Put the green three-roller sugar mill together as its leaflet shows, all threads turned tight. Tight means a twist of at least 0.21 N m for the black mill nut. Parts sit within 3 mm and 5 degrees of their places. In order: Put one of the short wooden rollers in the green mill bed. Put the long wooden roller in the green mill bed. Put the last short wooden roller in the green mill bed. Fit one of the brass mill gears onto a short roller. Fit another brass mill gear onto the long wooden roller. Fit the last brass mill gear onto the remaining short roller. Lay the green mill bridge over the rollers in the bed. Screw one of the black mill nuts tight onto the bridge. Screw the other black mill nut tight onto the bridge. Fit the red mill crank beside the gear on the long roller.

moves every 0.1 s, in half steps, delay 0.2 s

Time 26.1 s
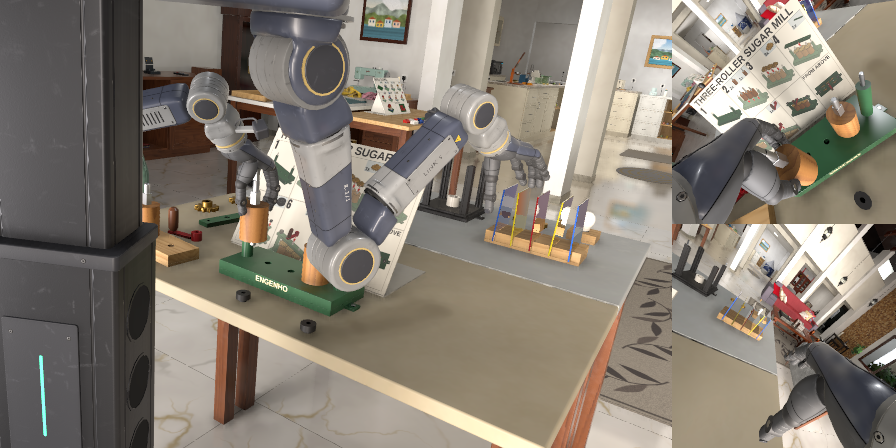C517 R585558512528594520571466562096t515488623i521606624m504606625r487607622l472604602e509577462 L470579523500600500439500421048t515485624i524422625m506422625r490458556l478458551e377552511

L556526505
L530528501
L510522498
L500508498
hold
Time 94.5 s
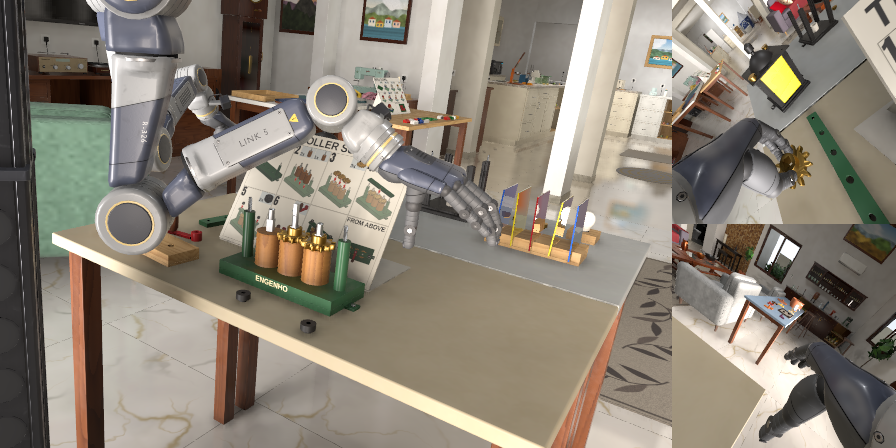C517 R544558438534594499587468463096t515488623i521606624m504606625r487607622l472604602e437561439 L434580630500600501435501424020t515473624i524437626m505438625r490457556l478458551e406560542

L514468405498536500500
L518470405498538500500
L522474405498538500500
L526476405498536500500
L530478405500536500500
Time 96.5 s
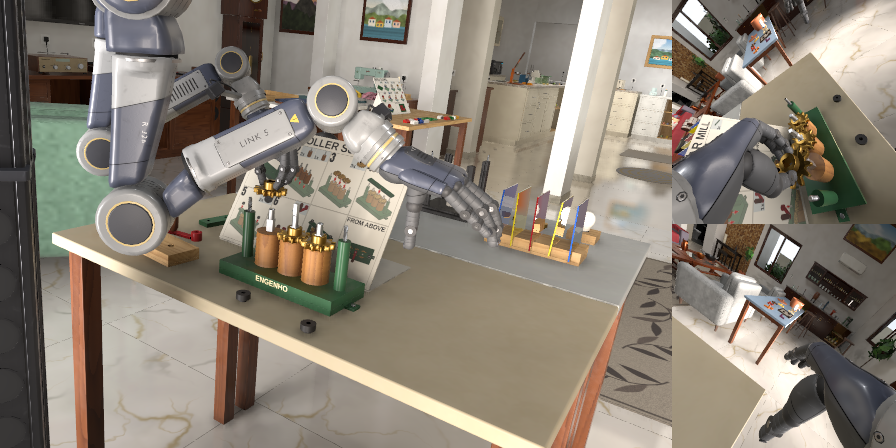C517 R544558437534594499587468463096t515488623i521606624m504606625r487607622l472604602e438561439 L475569533499600501409499540020t515473624i524437626m506438625r490457556l478458551e391561535

hold
L498498502
hold
L498498500
hold
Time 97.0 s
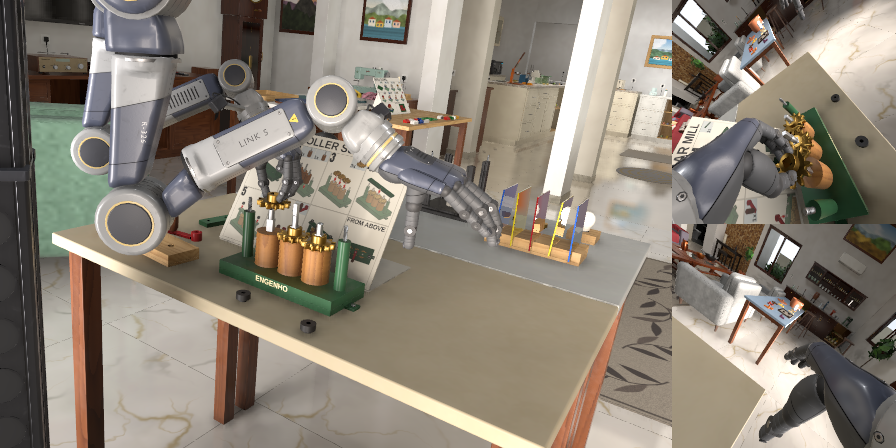C517 R544558437534594499587468463096t515488623i521606624m504606625r487607622l472604602e437561439 L476573532500600501409500541020t515473624i524437626m506438625r490457556l478458551e388560534

hold
L496498500
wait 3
L498500500
L496502500
L494504500
L496506502
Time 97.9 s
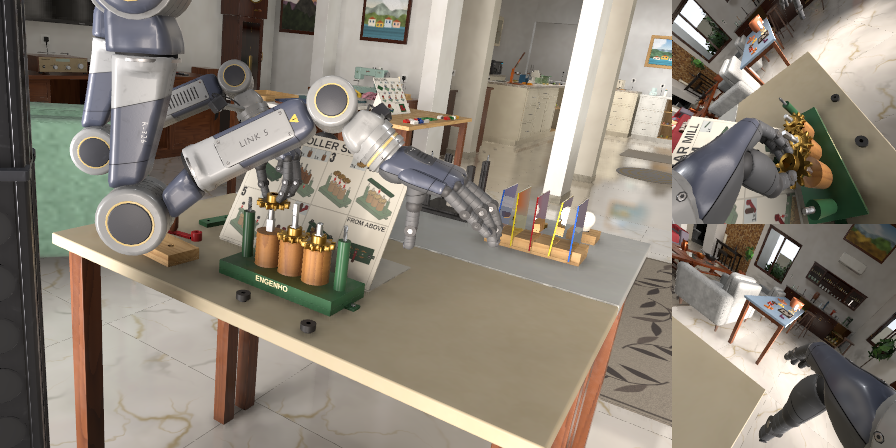C517 R544558437534594499587468463096t515488623i521606624m504606625r487607622l472604602e438561439 L476574532500600501409500541020t515473624i524437626m506438625r490457556l478458551e388560534

L498510500
L498510500
L496510500
L498508500
L498508500
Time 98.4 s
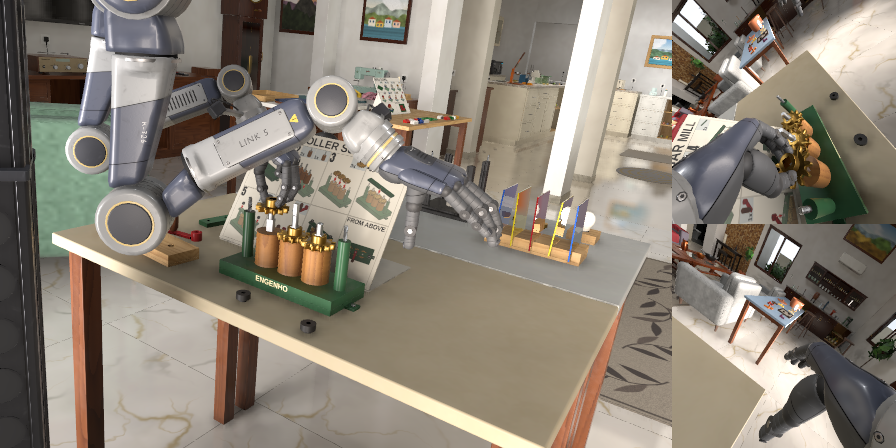C517 R544558437534594499587468463096t515488623i521606624m504606625r487607622l472604602e438561439 L476576532500600501409500541020t515473624i524437626m506438625r490457556l478458551e386560533

L498508500
L498508500
L498508500
L498508500
L498508500
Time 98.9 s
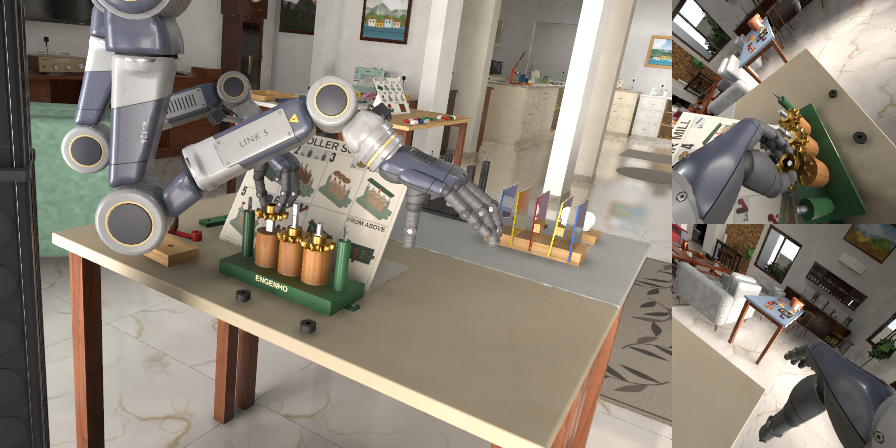C517 R544558437534594499587468463096t515488623i521606624m504606625r487607622l472604602e438561439 L476579532500600501409500541020t515473624i524437626m506438625r490457556l478458551e384560533

L498508500
L498508500
L498508500
L498508500
L498510500
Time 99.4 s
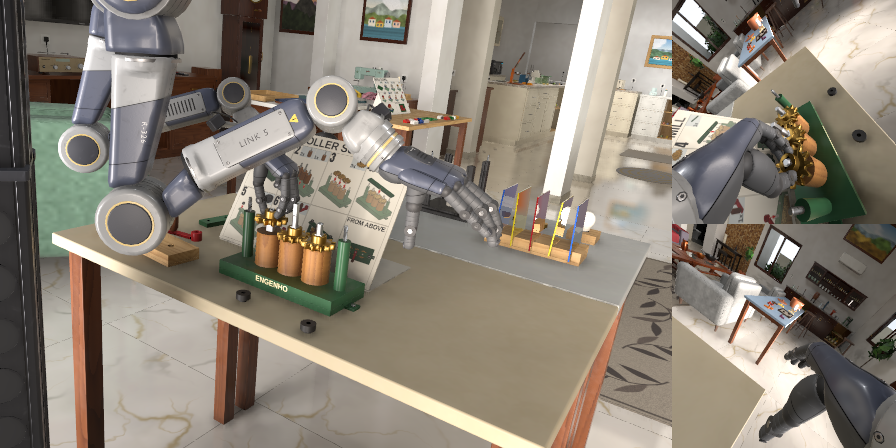C517 R544558437534594499587468463096t515488623i521606624m504606625r487607622l472604602e438561439 L476582532500600501409500541020t515473624i524437626m506438625r490457556l478458551e383559532

L498510500
L498508500
L498508500
L498508500
L498508500
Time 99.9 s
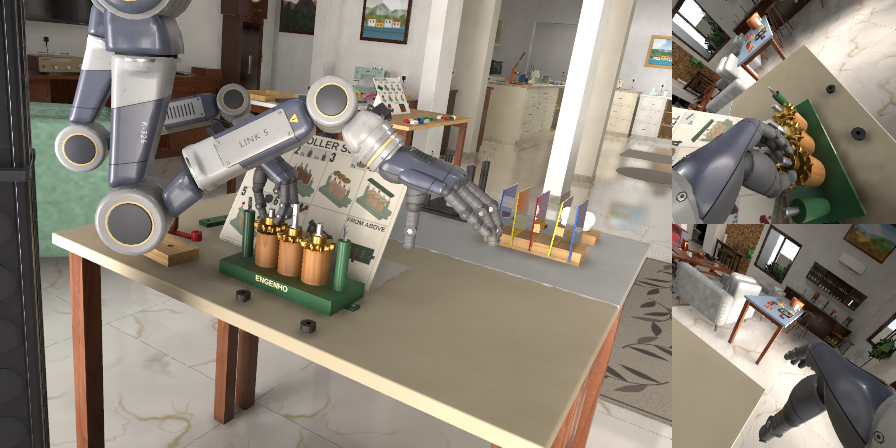C517 R544558437534594499587468463096t515488623i521606624m504606625r487607622l472604602e438561439 L476586532500600501409500541020t515473624i524437626m506438625r490457556l478458551e382559532

L498504500
L498502500
hold
hold
L498498500
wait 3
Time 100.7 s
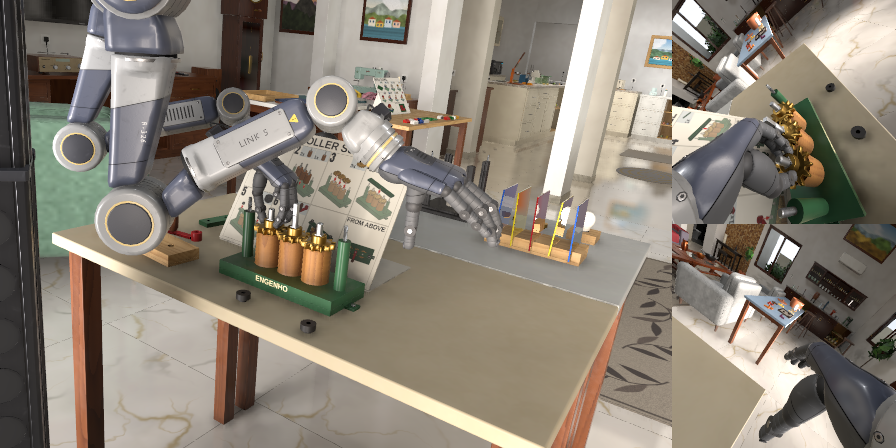C517 R544558437534594499587468463096t515488623i521606624m504606625r487607622l472604602e438561439 L476587532500600500409500541020t515473624i524438626m506439625r490457556l478458551e381559532

hold
L498498500
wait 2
L498500500t502477493i498514495m500509497
Lt501492498i499505499m500503499
L498502500t500501500i500499500m500499500
Lt500502500i500498500m500498500
Lt500503500i500497500m500497500
Lt500503500i500496500m500496500
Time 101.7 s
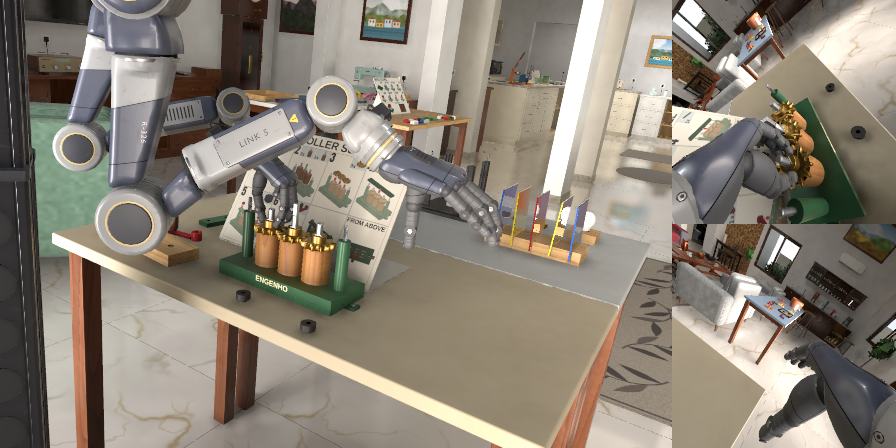C517 R544558437534594499587468463096t515488623i521606624m504606625r487607622l472604602e438561439 L476587532500600501409500541022t515475625i524437626m506438625r490457556l478458551e381559532

Lt500509500i500486500m500488500r500502504l500501501
Lt500506500i500485499r500501503l501502505
Lt501503500i499486499r500502507l500501504
Li499492499r500501504l500501503
Li500501500l500500502
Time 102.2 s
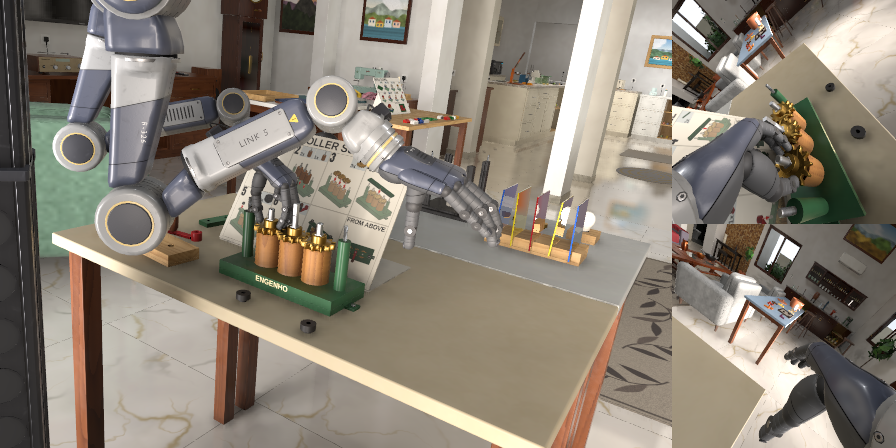C517 R544558437534594499587468463096t515488623i521606624m504606625r487607622l472604602e438561439 L475587532500600501409500541041t514482625i524426626m506427626r490458558l478460553e381559532

L498498498i500505501m501499500r500500502
Lt500499500r500500502l501500502
Li500503500r500500502
L498498500r500500502l500500502
L498496500
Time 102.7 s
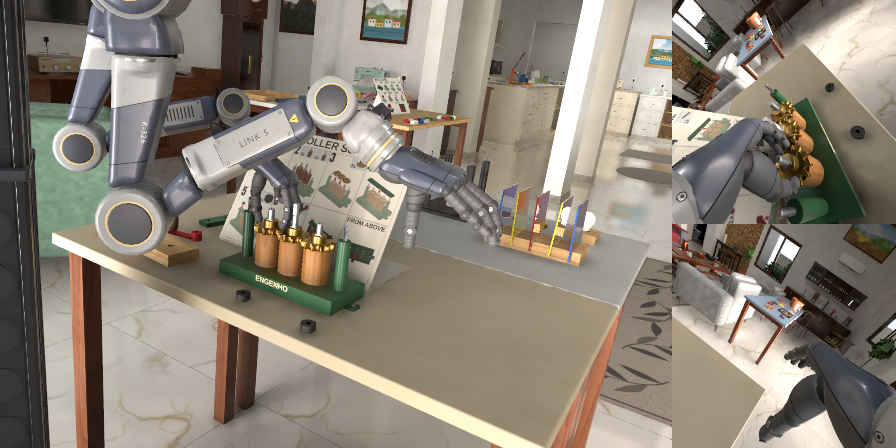C517 R544558437534594499587468463096t515488623i521606624m504606625r487607622l472604602e438561439 L475587532500600501409500541043t515482625i523423626m507424625r490459564l478460557e381559532

Lr500501501
hold
Ll501501501
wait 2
L502480504t500509500i500492500m500492500
L505460512t500515500i500485500m500485500
L511452533500504496500
